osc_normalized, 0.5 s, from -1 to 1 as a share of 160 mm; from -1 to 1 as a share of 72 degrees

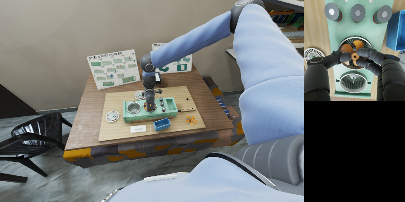R 646 -174 897, 3 0 -100, -98 18 -3, 11, tips 0 -19 158, 15 15 159, -15 15 160. Base. Head -18 50. Camera 131 -29 1589, 61 -19 -77, -30 -95 0

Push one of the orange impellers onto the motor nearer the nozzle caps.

[0.000, 0.000, 0.000, 0.000, 0.000, 0.000, 0.66, 0.000, -0.030, 0.004, 0.000, 0.030, 0.006, 0.000, 0.047, 0.002, 0.000, 0.000, 0.000, 0.000, 0.000]
